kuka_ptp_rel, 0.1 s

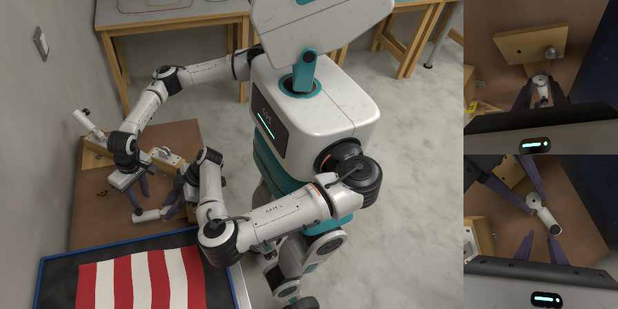R joints 73 27 -78 85 -106 92 -69, 507 -124 59, 1 0 -100, 81 59 1, 37. L joints 76 2 -107 104 -143 84 -75, 436 -75 28, 58 -8 -81, 12 99 -1, 39. Torso joints 386. Base. Camera 446 542 944, -24 -63 -74, -94 35 0

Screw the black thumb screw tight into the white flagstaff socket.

R: PTP_REL {A1 0.15, A2 -0.09, A3 -0.41, A4 0.87, A5 0.16, A6 -0.02, A7 -3.18}
R: GRIP(36.4)
L: GRIP(29.3)
